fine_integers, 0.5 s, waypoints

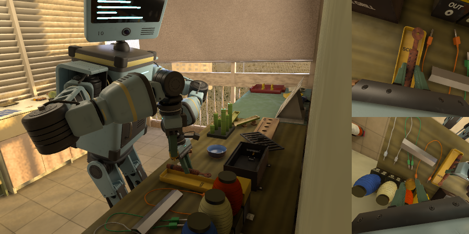R 374 -342 289, 0 0 -100, -45 90 0, 26. L 352 -108 79, 31 -6 -95, -20 -98 -1, 21. Base. Camera 591 -940 609, -30 90 -32, 95 30 -6
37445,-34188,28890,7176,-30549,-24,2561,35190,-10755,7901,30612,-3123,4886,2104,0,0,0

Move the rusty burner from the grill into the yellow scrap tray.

37406,-34163,28937,7174,-30546,-25,0,34566,-9982,4613,30611,-3127,4873,0,12,-13,0
